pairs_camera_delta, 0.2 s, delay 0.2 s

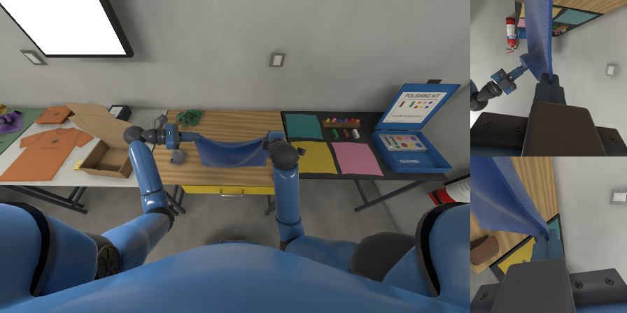R 147 -79 667, 1 -36 93, 0 -93 -36, 4. L -166 -84 674, 89 -4 45, -24 -88 40, 3. Base. Head 0 56. Camera 1662, 0 -56 -83

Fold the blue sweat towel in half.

R: position x=+0 y=+0 z=+0 grip=+2 | L: position x=+0 y=+0 z=+0 rotation rx=+0.0 ry=+0.0 rz=+0.1 grip=-3
